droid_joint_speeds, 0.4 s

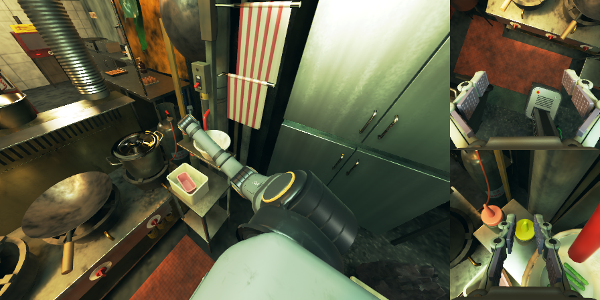R joints 29 28 82 -7 -74 -139, 650 -518 340, 52 -57 -64, -74 -68 0, 27. L joints 19 120 131 103 -72 -123, 424 345 546, 41 15 -90, 31 -95 -2, 106. Torso joints 841. Camera 102 -66 823, 44 -59 -68, -80 -60 0

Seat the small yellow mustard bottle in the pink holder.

[0.00, 0.00, 0.00, 0.00, 0.00, 0.00, 1.00, 0.00, 0.00, 0.00, 0.00, 0.00, 0.00, 0.00, 0.000]
